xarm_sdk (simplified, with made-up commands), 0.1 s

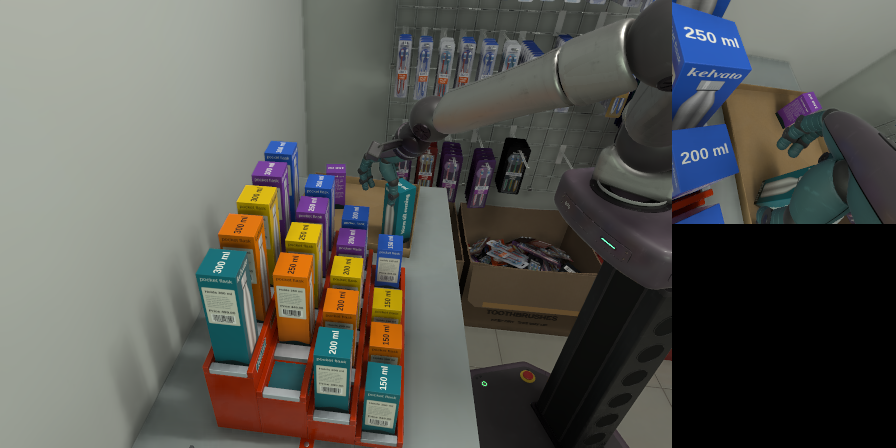R 484 -189 216, -6 -5 -100, 41 -91 3, 60, tips 15 9 124, 24 84 125, 6 85 125, -10 40 66, -21 40 59. Base. Camera 731 596 721, -16 -80 -59, -98 18 1
arm.set_servo_cartesian([483.6, -188.8, 215.9, 178.5, 4.4, 24.2])
arm.set_gripper_position(535)
arm.move_thumb(15.4, 9.0, 124.5)
arm.move_index(23.9, 84.4, 125.1)
arm.move_middle(6.4, 84.5, 125.2)
arm.move_ring(-9.8, 40.1, 65.8)
arm.move_little(-21.0, 39.5, 59.1)
base.move(0.0, 0.0, 0.0)

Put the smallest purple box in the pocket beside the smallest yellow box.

arm.set_servo_cartesian([488.2, -236.6, 210.3, 175.8, 3.5, 35.0])
arm.move_thumb(15.4, 9.3, 124.5)
arm.move_middle(6.4, 85.2, 125.2)
arm.move_ring(-9.8, 39.9, 65.7)
arm.move_little(-20.7, 39.6, 59.2)
